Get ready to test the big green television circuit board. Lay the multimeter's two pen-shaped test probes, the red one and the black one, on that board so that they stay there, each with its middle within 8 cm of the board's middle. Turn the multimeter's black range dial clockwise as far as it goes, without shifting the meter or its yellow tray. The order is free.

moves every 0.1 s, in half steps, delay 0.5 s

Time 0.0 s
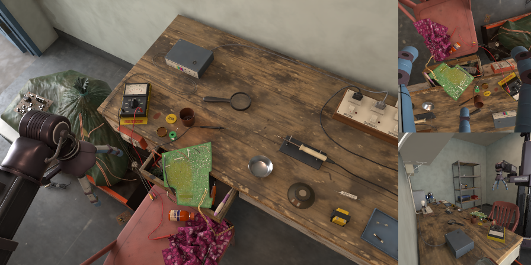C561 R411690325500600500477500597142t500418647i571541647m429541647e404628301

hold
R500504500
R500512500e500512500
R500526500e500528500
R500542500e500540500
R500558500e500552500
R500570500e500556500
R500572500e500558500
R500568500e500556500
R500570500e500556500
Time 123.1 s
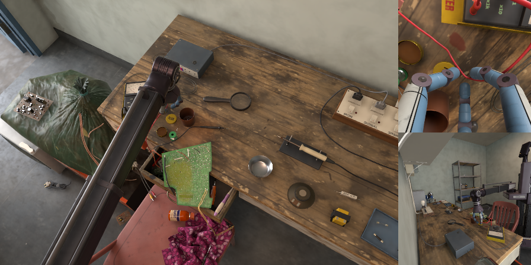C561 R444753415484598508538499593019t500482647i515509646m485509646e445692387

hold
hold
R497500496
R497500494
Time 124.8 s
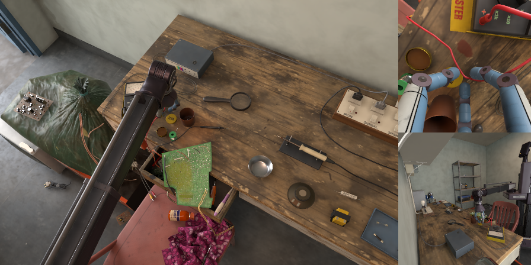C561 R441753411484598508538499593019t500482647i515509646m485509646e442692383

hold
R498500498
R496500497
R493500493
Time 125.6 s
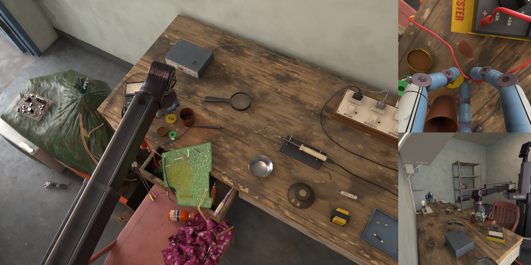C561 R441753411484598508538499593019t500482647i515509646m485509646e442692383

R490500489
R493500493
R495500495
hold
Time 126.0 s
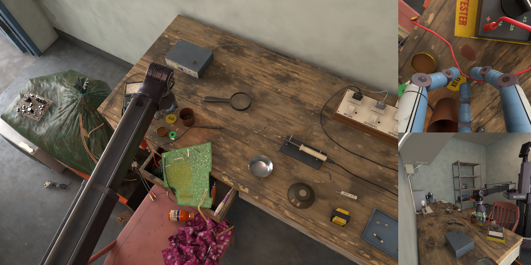C561 R439753409484598508538499593019t500482647i515509646m485509646e441692381

hold
hold
hold
hold
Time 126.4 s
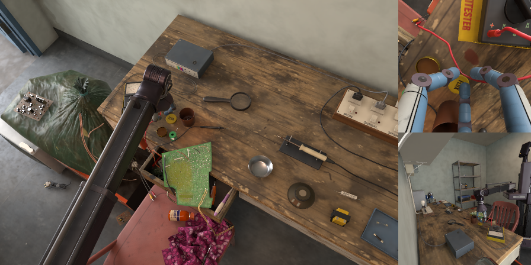C561 R438753407484598508538499593019t500482647i515509646m485509646e439692379

R500500500502492500500t500497499i502501500m497501500
R502500500504482497500t500496499i504502500m496502500
R502500500506470497500t500496500
R502500502506462497500
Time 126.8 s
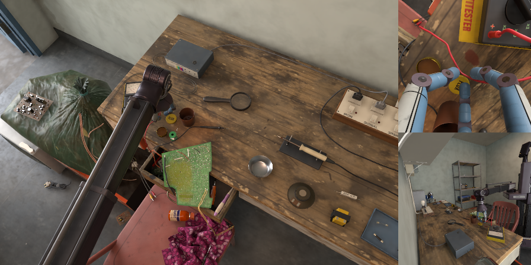C561 R438753407484598508538499593019t500482647i515509646m485509646e439692379

R501500504508456497500
R501500504508452497500
R501500504508454497500
R501500504506458497500
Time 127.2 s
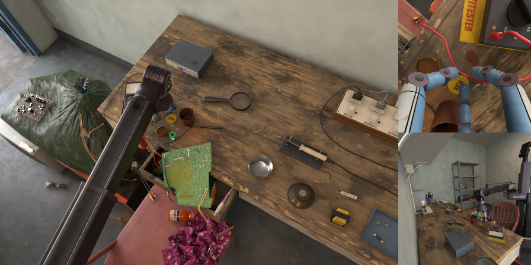C561 R438753407485598508532497595025t500479646i518510646m482510646e439692379

R501500504506468497500
R498500502504478497500
R498500500502488498500
hold
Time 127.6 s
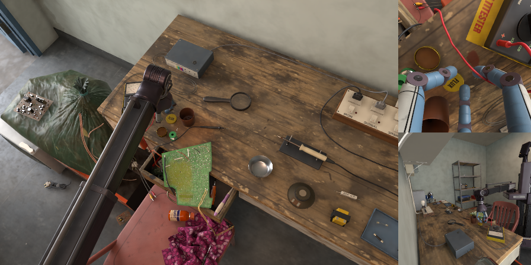C561 R438753408484598508507493600028t500478647i519511646m481511646e439692379

hold
hold
hold
hold
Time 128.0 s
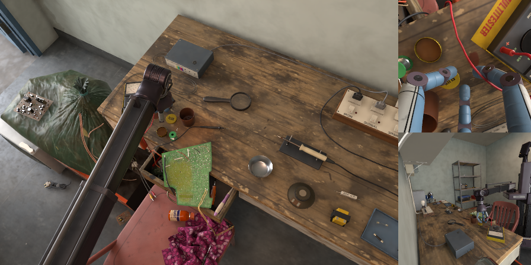C561 R438753408484598508488490599028t500478647i519511646m481511646e439692380

hold
R500500498
R497500496
R495500491
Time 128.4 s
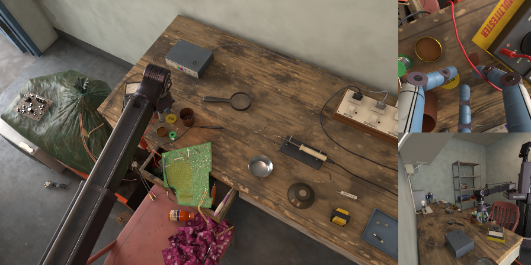C561 R438753408485599508487490599028t500478647i519511646m481511646e439692380

R492500487
R489500481
R487500480
R485500478
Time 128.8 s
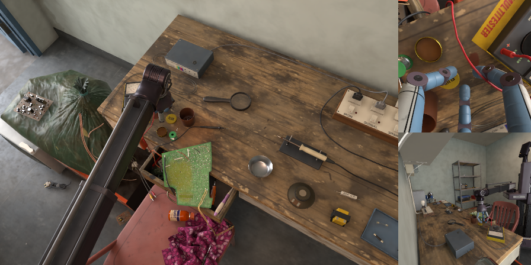C561 R438753408485599508487490599028t500478647i519511646m481511646e439692380

R485500478
R487500480
R489500481
R492500487
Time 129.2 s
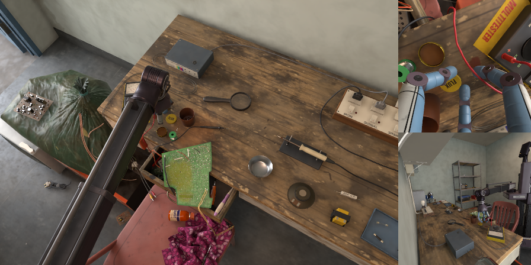C561 R436753406485599508487490599028t500478647i519511646m481511646e438692378

R495500491
hold
hold
hold
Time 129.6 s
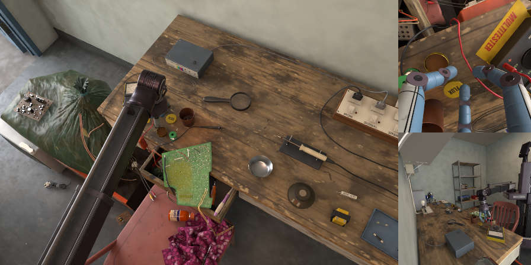C561 R434753402485599508487490599028t500478647i519511646m481511646e435692374

hold
hold
hold
hold
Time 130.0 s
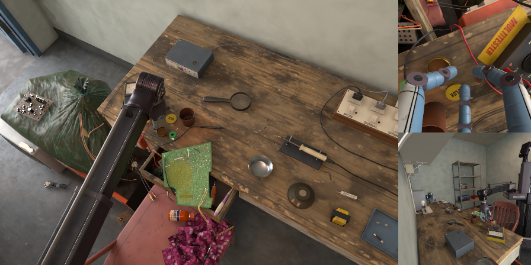C561 R433753401485599508487490599028t500478647i519511646m481511646e434692372

hold
hold
hold
hold
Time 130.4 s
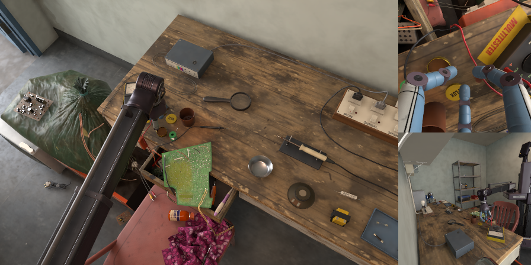C561 R433753401485599508487490599028t500478647i519511646m481511646e434692372

hold
hold
hold
R500496498
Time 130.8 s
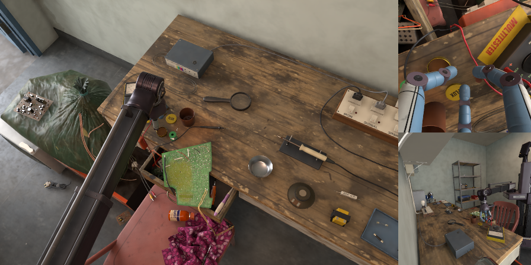C561 R433753401485599508487490599028t500478647i519511646m481511646e434692372

R500486498e500488498
R500470500e502470500
R500450500e502456500
R500436500e504446497
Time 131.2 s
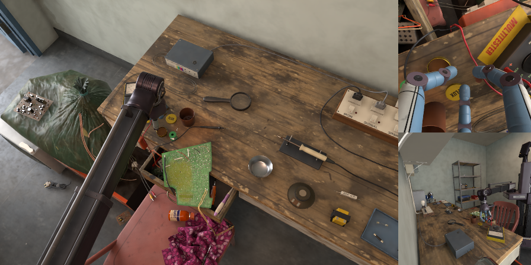C561 R433753401485599508487490599028t500478647i519511646m481511646e434692372

R500428500e506442497
R500430500e504442497
R500432500e502444500
R500438500e498444500
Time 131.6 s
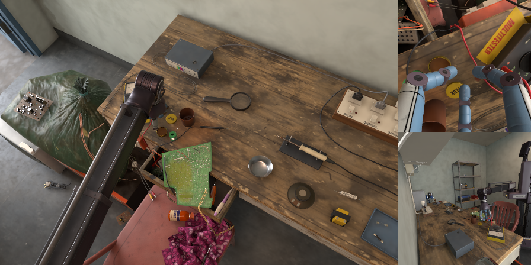C561 R433750401485599508487490599028t500478647i519511646m481511646e434691372

R500452500e496452501
hold
hold
hold
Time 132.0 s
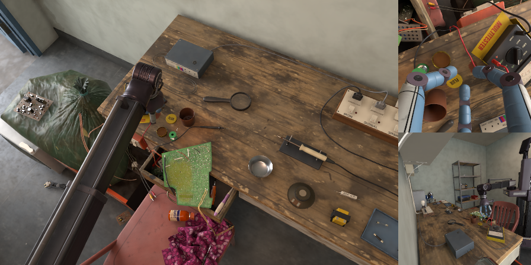C561 R433740401484598508487490599028t500478647i519511646m481511646e435681372

hold
hold
R506500499498514500500t500498500i502501500m498501500
R510500501494532501500t500492500i506504500m493504500
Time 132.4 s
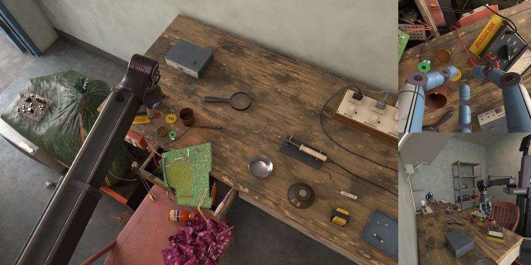C561 R433733401485599508487490599028t500478647i519511646m481511646e434673372

R518500502490556501500t500487500i511506500m489506500
R525500503488572502500t500484500i514508500m486508500
R529500504488582502500t500483500i516509500m484509500
R529500504488586502500t500485500i514508500m486508500
R529500504488588502500
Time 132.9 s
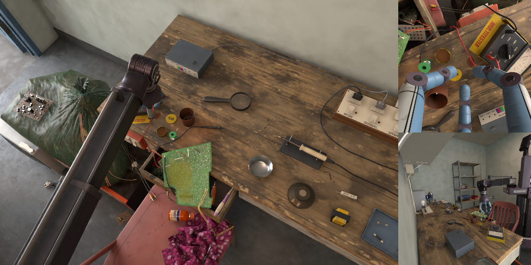C561 R433733401485599508491491599030t500477647i520512646m480511646e434673372

R529502502486588502500
R531500502488588502500
R531500502488588502500
R531500502490588499500
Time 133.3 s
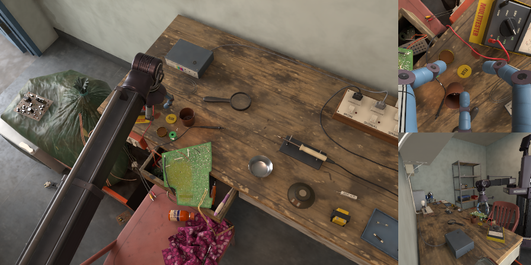C561 R437733401487599507532497595067t500458647i536521646m464520646e437673373

R531502502490588499500
R529502502490588499500
R529502502490588499500
R529500502492588499500
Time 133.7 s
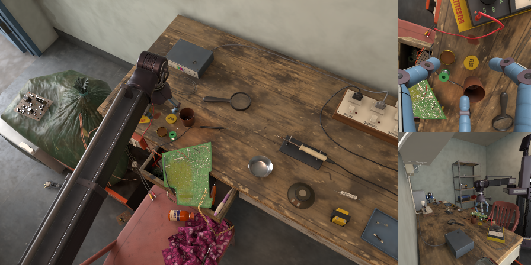C561 R442734402489599506574504567082t500451647i542524646m458524646e440673375

R531500502492588499500
R531500502494588499500
R531500502494588497500
R529500502494588497500
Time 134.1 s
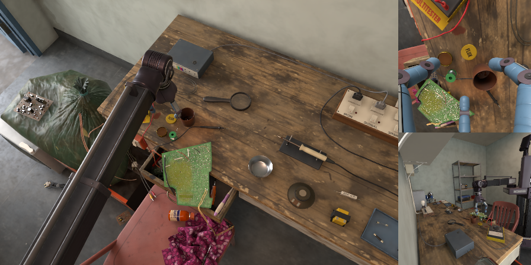C561 R448734402492600504598507520082t500451647i542525646m458524646e443673376

R529500502494588497500
R531500502494588497500
R531500502496588497500
R528498500497584496500
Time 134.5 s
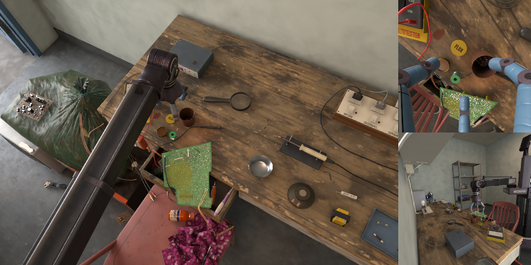C561 R453734403495600503595506469082t500451647i542525646m458524646e446673377

R526498501497576496500
R520498499498558498500
R514500500498540498500
R506500501500522500500
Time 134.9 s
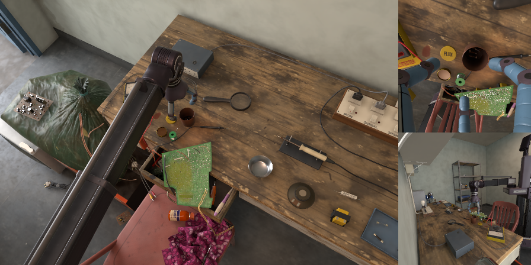C561 R458734403498600501567502426082t500451647i542525646m458524646e449673379

hold
R500500500
hold
hold
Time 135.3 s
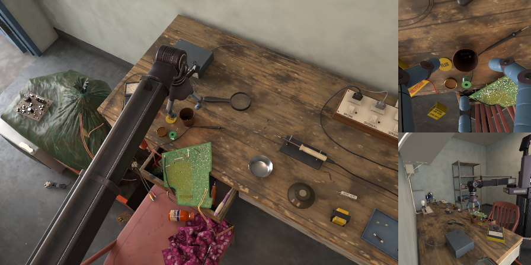C561 R462734403500600500531500405082t500451647i542525646m458524646e452672380

R500504500
R500518500e498518502
R500536500e498536502
R500554500e498550502
R500566500e498556502
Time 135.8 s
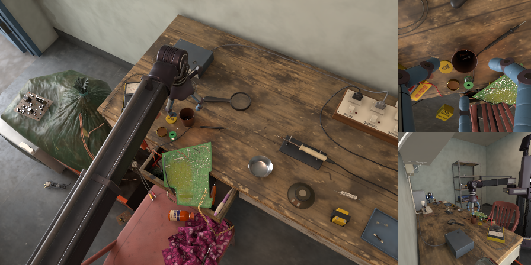C561 R463734403500600500524500403082t500451647i542525646m458524646e453672380

R500570500e498558502
R500568500e498556502
R500560500e498556502
R500544500e498544500
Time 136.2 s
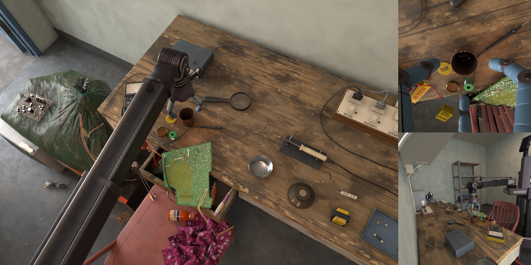C561 R463737403500600500524500403082t500451647i542525646m458524646e453675380

hold
hold
hold
hold
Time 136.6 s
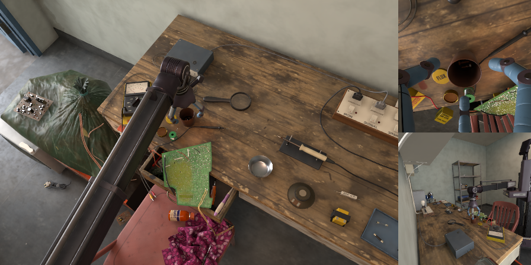C561 R463748403500600500525500403082t500451647i542525646m458524646e453685380

Rt500501500i499500500m501500500
Rt500505500i496497500m504498500
hold
Rt500505500i496497500m504497500
Rt500505500i496498500m504497500
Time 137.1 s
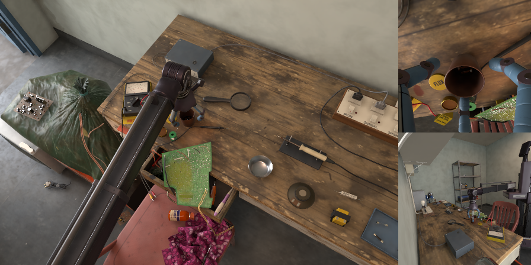C561 R463752403500600500525500403082t500451647i542525646m458524646e453690380

Rt500505500i496498500m504498500
Rt500505500i496498500m504498500
Rt500505500i496498500m504498500
Rt500506500i496498500m504498500
Rt500506500i496498500m504498500
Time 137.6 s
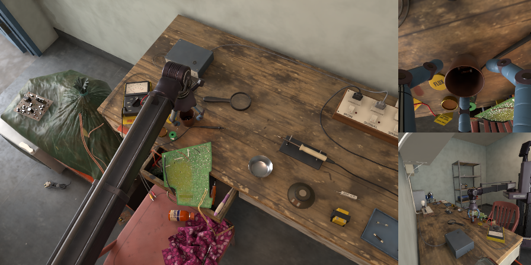C561 R463752403500600500525500403072t500456647i538522646m462522646e453690380

Rt500506500i496498500m504498500
Rt500506500i496498500m504498500
Rt500503500i496498500m504497500
Rt500503499i497498499m503498499
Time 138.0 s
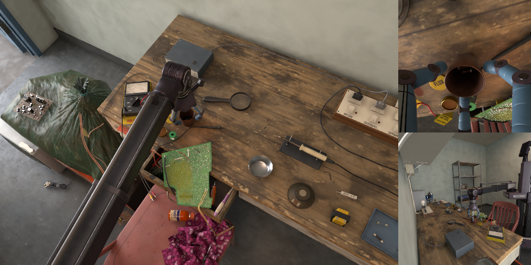C561 R463752403500600500525500403061t500462647i534520646m466520646e453690380

Rt500506498i493496498m507495498
Rt500510496i489493496m511493496
Rm511493496
Rt500509497
hold
Ri489494497
hold
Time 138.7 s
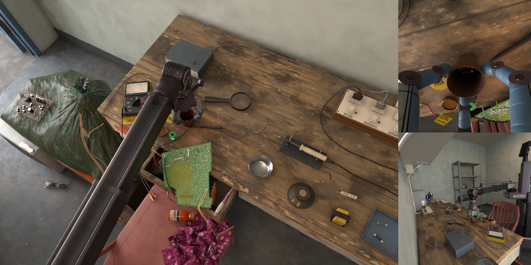C561 R463752403500600500525500403052t500469647i530518647m470518647e453690380

hold
R500498500
R500488500e498488500
R500472500e498472500
R500458498e498458500
R500454498e498454500
R500464498e498464500
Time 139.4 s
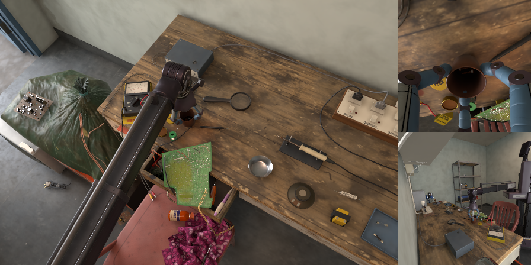C561 R463752403500600500525500403050t500469646i529517646m470518646e453690380

hold
hold
hold
R485500494
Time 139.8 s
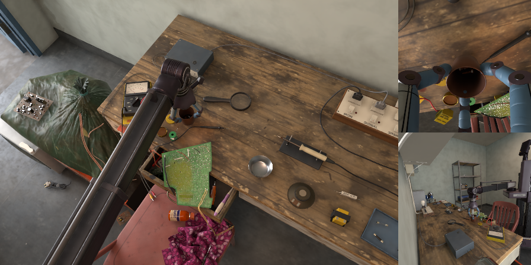C561 R463747403500600500525500403050t500469646i529517646m470518646e453687380

R468500488
R445498479
R430498475
R419500470
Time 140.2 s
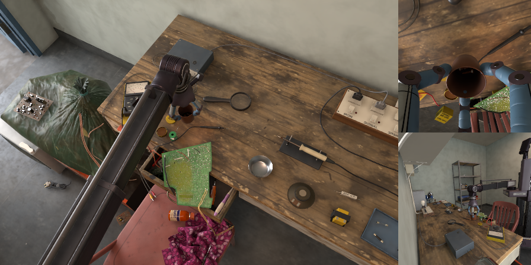C561 R462744403500600500525500403050t500469646i529517646m470518646e453682380

R413500471
R412500475
R413500479
R411498484
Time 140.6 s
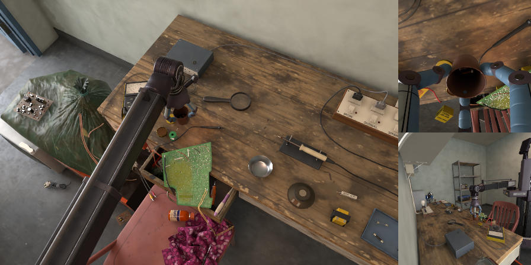C561 R457744401500600500525500403050t500469646i529517646m470518646e449682378

R410498490
R409498498
R412500506
R417500515
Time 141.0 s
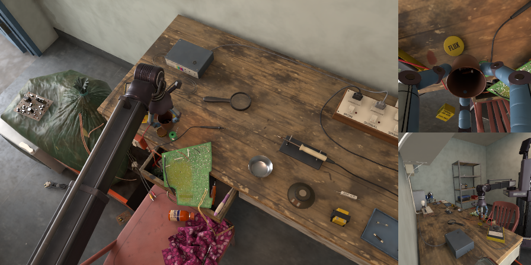C561 R442744396500600500525500403050t500469646i529517646m470518646e436682373

R428500520
R444500522
R462500517
hold
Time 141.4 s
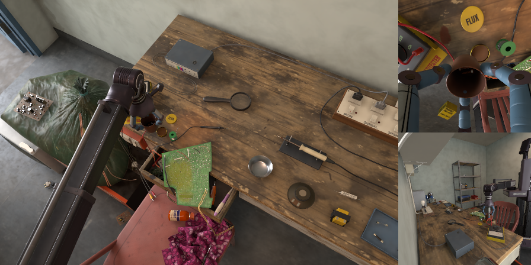C561 R427744395500600500525500403050t500469646i529517646m470518646e422682370

R490500503
R498500500
hold
hold
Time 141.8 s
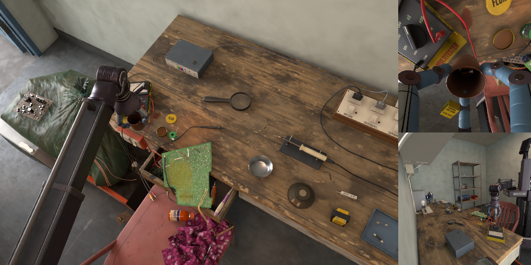C561 R415744398500600500524500403050t500469646i529517646m470518646e411682373

R500504500
R500514500e498514502
R500524500e498524502
R500526500e498526502
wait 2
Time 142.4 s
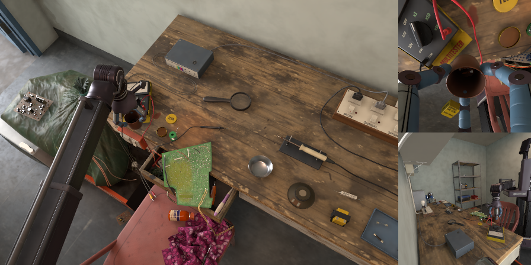C561 R413744399500600500525500403050t500469646i529517646m470518646e408682374

hold
hold
R502504500
R502514500e500514502
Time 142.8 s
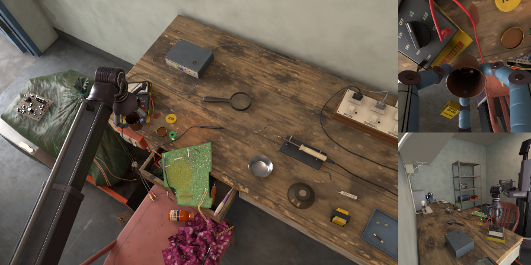C561 R413747399500600500525500403050t500469646i529517646m470518646e408685374

R500522500e500522502
R500520500e498520502
hold
hold
hold
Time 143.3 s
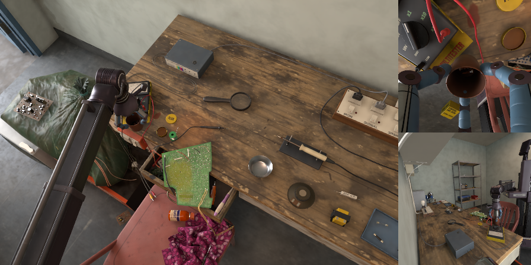C561 R413748399500600500525500403050t500469646i529517646m470518646e408686374

R504500503500496500500
R509500505500490500500
R515500510500480500500
R520500512500472500500
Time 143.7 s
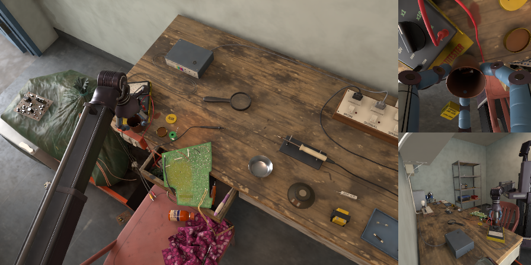C561 R413751399500600500525500403050t500469646i529517646m470518646e408689374

R524500511500466500500
R523500509500462500500
R523500505500460498500
R523500503502458498500
R522500499502458498500
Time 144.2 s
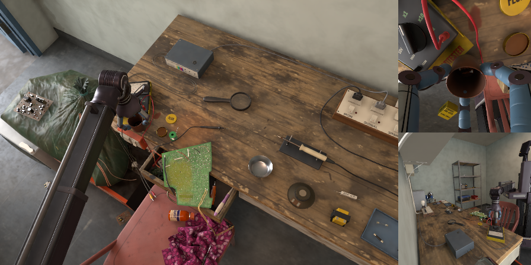C561 R414751400500600500529500404050t500469646i529517646m470518646e409689375

R522500497504458499500
R520500497504458497500
R518500498504458497500
R518500498504460497500
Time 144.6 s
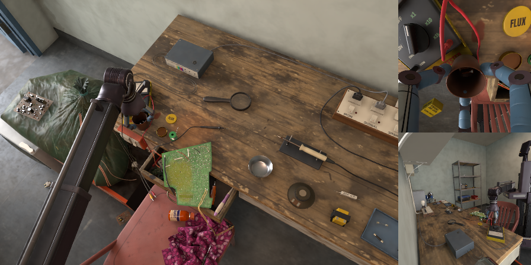C561 R418751401500600500549500413050t500469646i529517646m470518646e413689377

R518500500506460497500
R520500499507460495500
R518498500507460493500
R518498502507460493500
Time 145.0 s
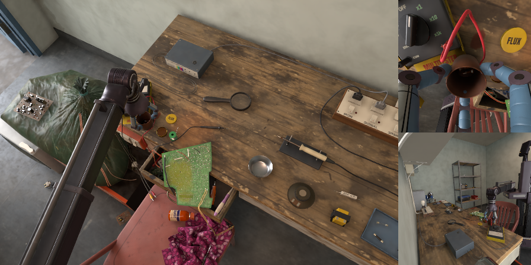C561 R422751401501600502569501428050t500469646i529517646m470518646e416689376

R517498504507460493500
R515498508507460493500
R513498510507460493500
R514498512505462493500
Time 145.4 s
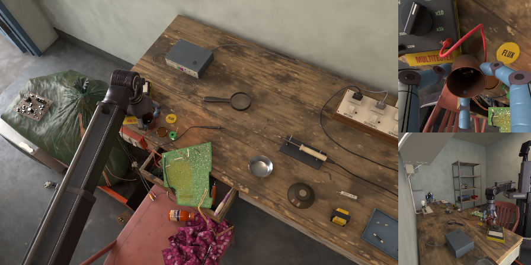C561 R425751401502600505584501446050t500469646i529517646m470518646e418689374

R514498512505466493500
R511498511503474494500
R507498509501480496500
hold
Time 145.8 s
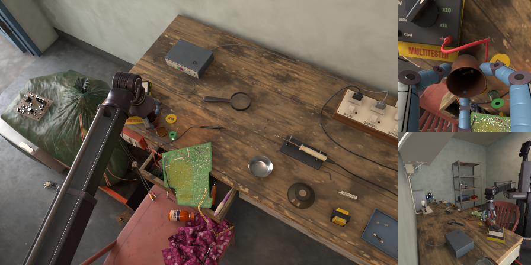C561 R428751402504599510595499468050t500469646i529517646m470518646e419689372

hold
hold
hold
hold
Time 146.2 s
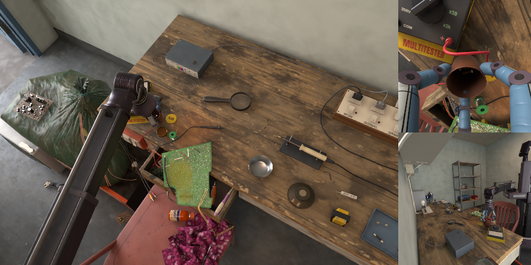C561 R430750404505599514599496488050t500469646i529517646m470518646e420689371

R500502500
hold
hold
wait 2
R502500502500492498500
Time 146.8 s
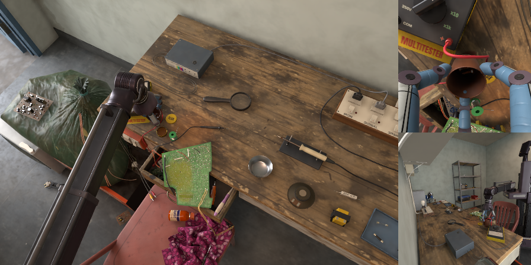C561 R431750405506599514600495493050t500469646i529517646m470518646e421689372

R503500506499482496500
R506500511499470494500
R506500513499460494500
R506500515499454494500
R508500515499452492500
